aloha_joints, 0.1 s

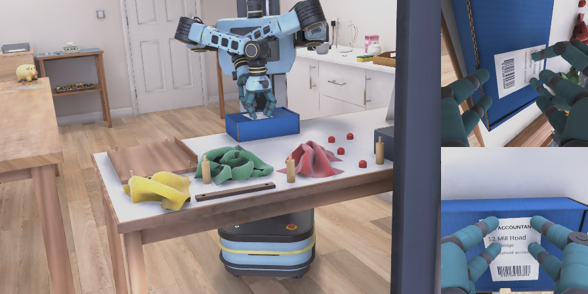R joints 103 1 -110 72 -71 75 -48, 484 51 86, 1 1 -100, 42 -91 0, 35, tips 18 -25 131, 19 26 131, -19 25 131, -19 -25 131. L joints 109 4 -108 119 -107 96 139, 392 12 117, 58 27 -77, 70 32 64, 56, tips 19 35 131, 19 -36 131, -19 -36 131, -19 36 131. Torso joints 590. Base. Camera 2238 263 491, -94 -19 -28, -18 98 -7
[1.909, 0.069, -1.878, 2.071, -1.865, 1.683, 2.420, 0.50, 0.019, 0.035, 0.131, 0.019, -0.036, 0.131, -0.019, -0.036, 0.131, -0.019, 0.036, 0.131, 1.802, 0.014, -1.917, 1.263, -1.247, 1.315, -0.837, 0.31, 0.018, -0.025, 0.131, 0.019, 0.026, 0.131, -0.019, 0.025, 0.131, -0.019, -0.025, 0.131, 0.590, 0.000, 0.000, 0.000]

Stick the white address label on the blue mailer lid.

[1.907, 0.221, -1.786, 2.208, -1.741, 1.653, 2.345, 0.50, 0.019, 0.036, 0.131, 0.019, -0.036, 0.131, -0.019, -0.036, 0.131, -0.019, 0.036, 0.131, 1.799, 0.009, -1.917, 1.251, -1.241, 1.325, -0.844, 0.35, 0.018, -0.027, 0.131, 0.019, 0.029, 0.132, -0.019, 0.025, 0.132, -0.019, -0.026, 0.131, 0.589, 0.000, 0.000, 0.000]
